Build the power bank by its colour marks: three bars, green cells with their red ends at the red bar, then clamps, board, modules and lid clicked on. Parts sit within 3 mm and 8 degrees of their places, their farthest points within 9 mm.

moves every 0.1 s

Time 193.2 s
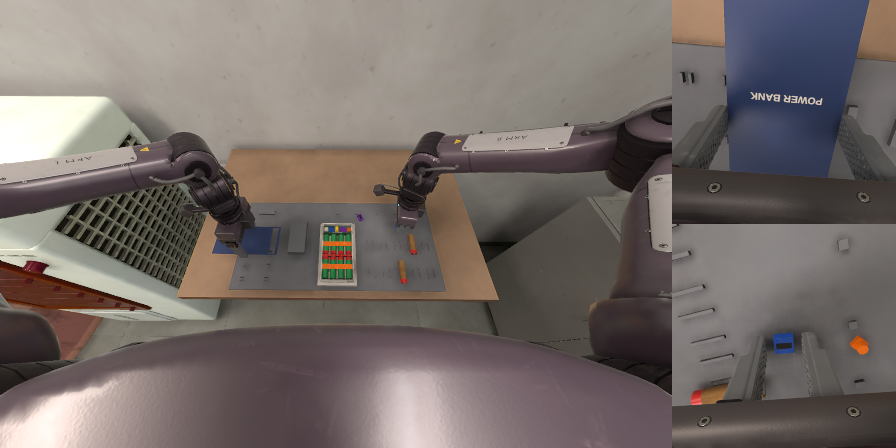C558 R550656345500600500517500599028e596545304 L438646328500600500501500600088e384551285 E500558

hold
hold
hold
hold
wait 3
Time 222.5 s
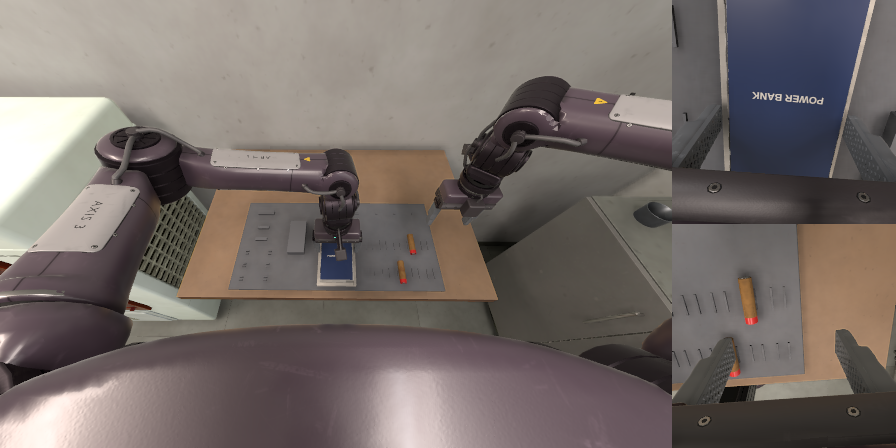C558 R570623329500600500600500499081e618533278 L501652324500600500400500500098e432562314 E500558

hold
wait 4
L498499498
hold
hold
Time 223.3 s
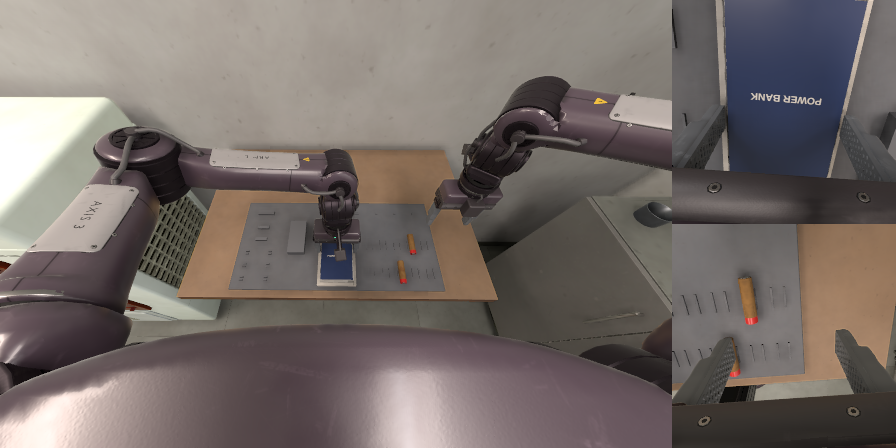C558 R570623329500600500600500499081e618533278 L501652324500600500400500500093e432562314 E500558

hold
L499497499
L499494499500500500476
L499495499
hold
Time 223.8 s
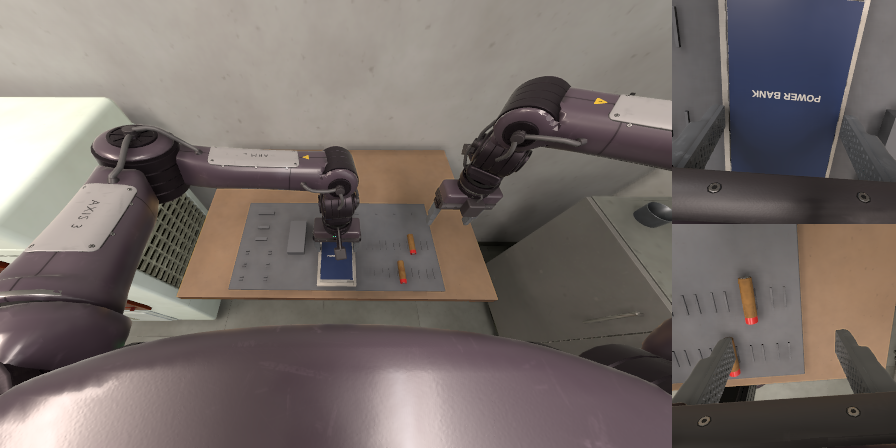C558 R570623329500600500600500499081e618533278 L501651324500600500400500500093e432561314 E500558

hold
hold
hold
hold
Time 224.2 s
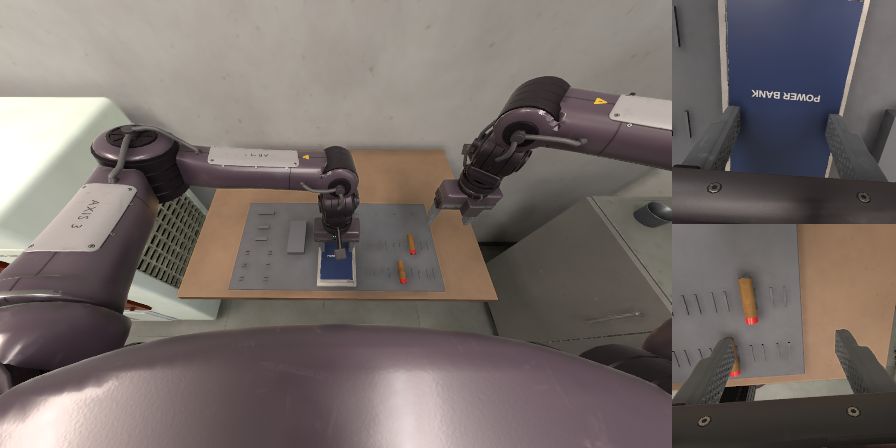C558 R570623329500600500600500499081e618533278 L501651324500600500400500500069e432561314 E500558

L499502499
L499504499
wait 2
L499501498
hold
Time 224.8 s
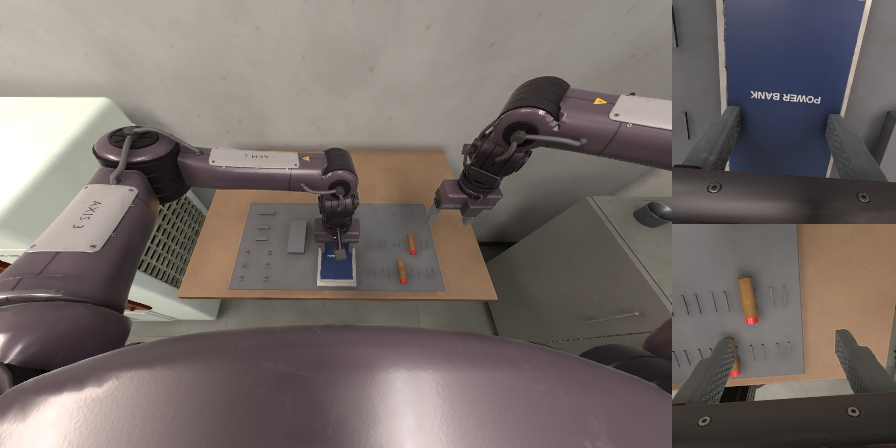C558 R570623330500600500600500499081e618533278 L501652324500600500400500500069e432562314 E500558

L499503498
L499507498
L499511498
L499515498
L499517498
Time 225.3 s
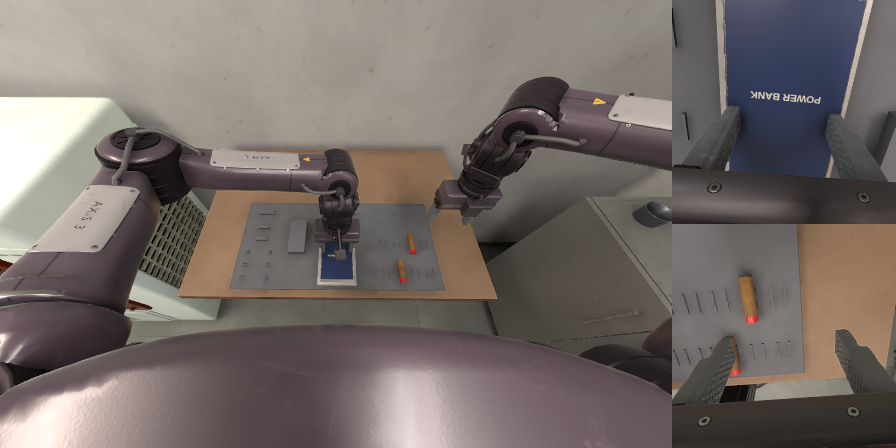C558 R570623330500600500600500499081e619534279 L501652325500600501400500500069e432562315 E500558

hold
hold
hold
hold
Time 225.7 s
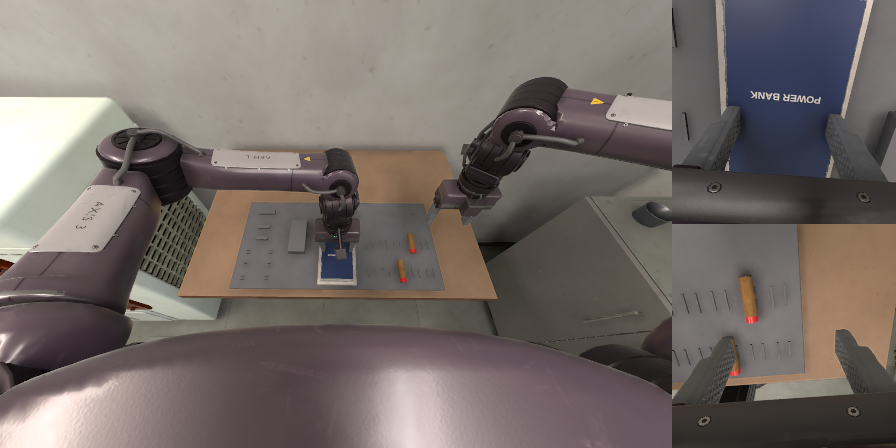C558 R570623330500600500600500499081e619534280 L501652325500600500400500500069e432562315 E500558

L499507498
L499498498500500500540
L499492498500500500540
L498486498500500500540
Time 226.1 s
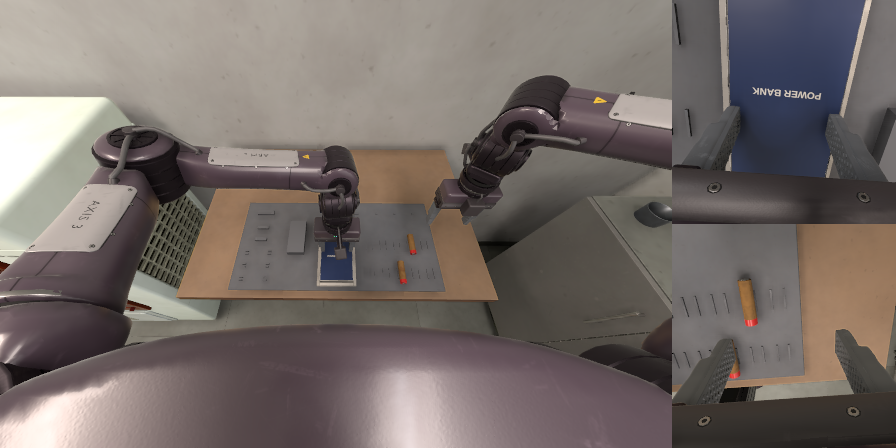C558 R570623329500600500600500499081e618533278 L501650324500600500400500500069e431561313 E500558

L495476496500503500540
Re499500502 L491468496500506500540e492471500
L485462496500510500532e489454498
Re498498502 L480459496500514500500e485446494
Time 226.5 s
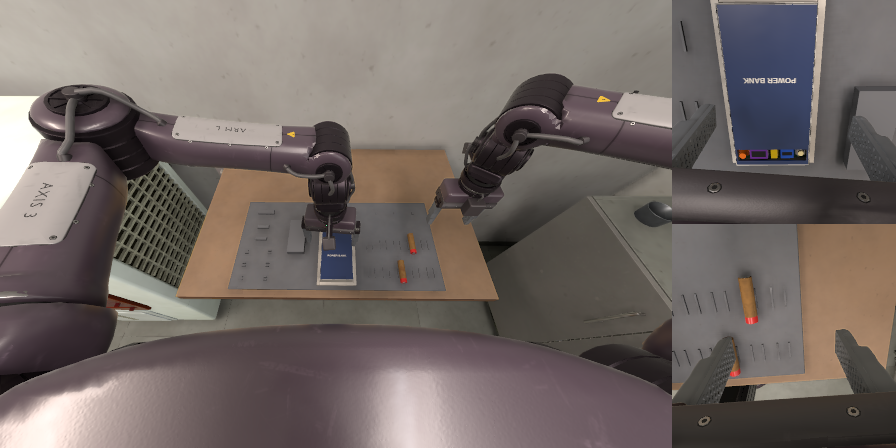C558 R570622329500600500600500499081e618533278 L496634323500600500401500512109e428548313 E500558

L477458495500516500500e481443487
L476459494500516500500e482447483
L477465494499515500500e482463483
L481471495499513500500e485473484
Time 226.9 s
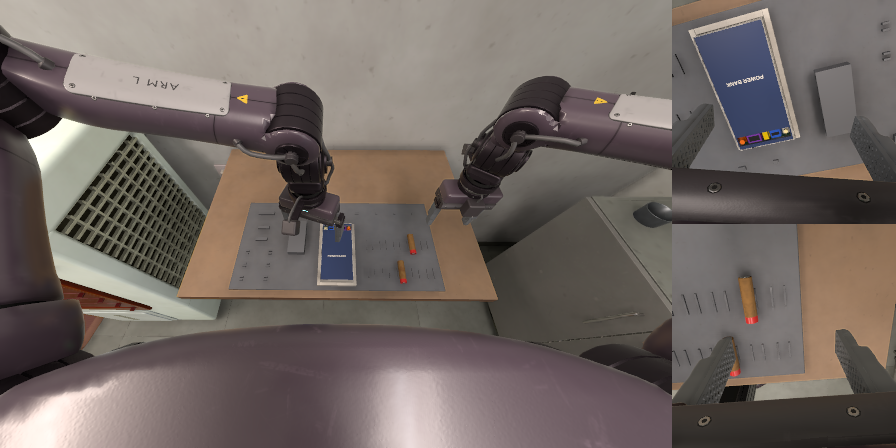C558 R570623330500600500600500499081e618533278 L487619321500600500407500536110e419527306 E500558

L486481496500510500500e491480487
L492490498500506500500e496487492
L496496499
R499500499
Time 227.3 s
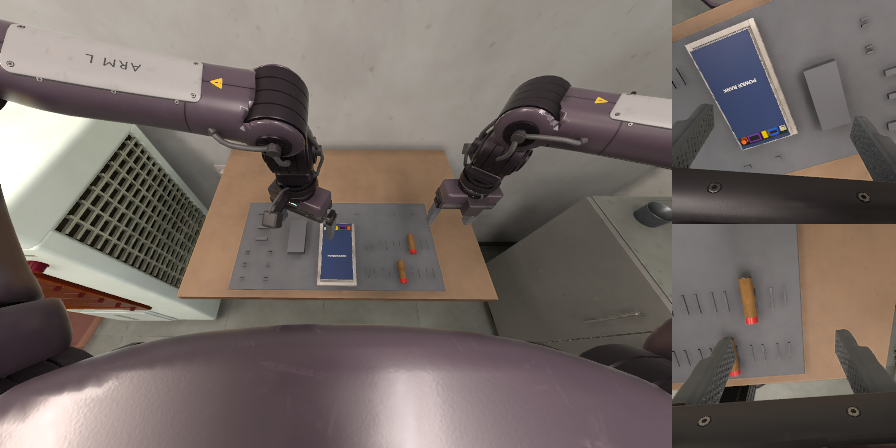C558 R570623330500600500600500499081e618533278 L484614320500600500410500543110e416521302 E500558

hold
hold
hold
hold
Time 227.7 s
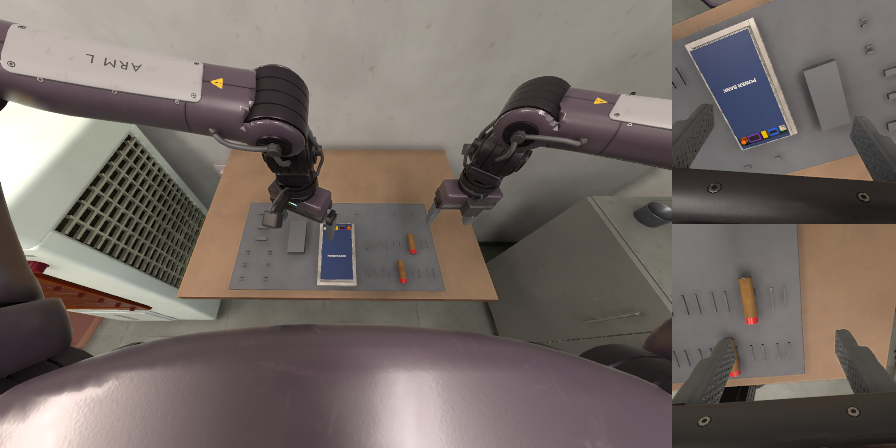C558 R570623329500600500600500499081e618533278 L484615320500600500410500543110e416521302 E500558

hold
hold
hold
hold
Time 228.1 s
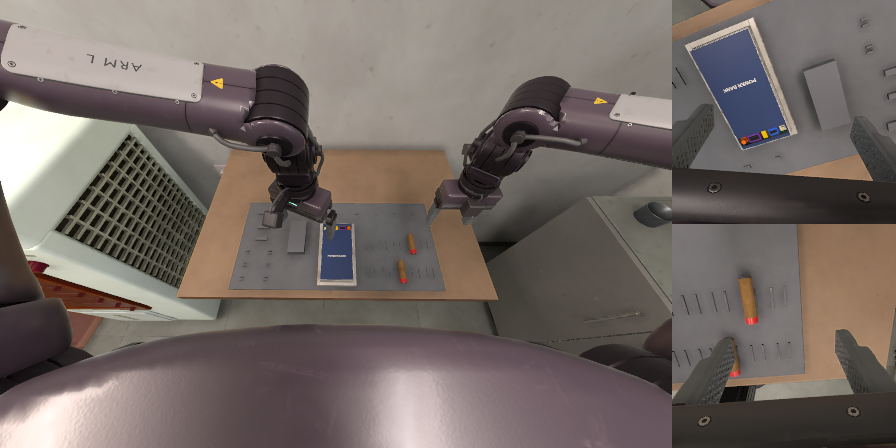C558 R570623330500600500600500499081e618533278 L484615320500600500410500543110e416521302 E500558

done
